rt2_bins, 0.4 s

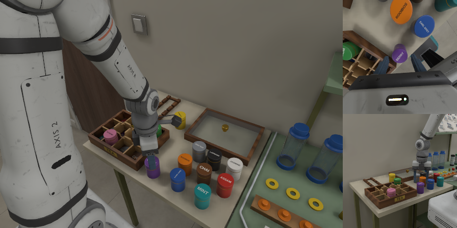R 354 77 87, 0 0 -100, -67 -74 0, 62. Base. Camera 53 -271 627, 60 50 -63, 61 -79 -5

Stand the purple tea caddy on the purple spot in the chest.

0 128 128 112 128 128 128 111 128 128 128
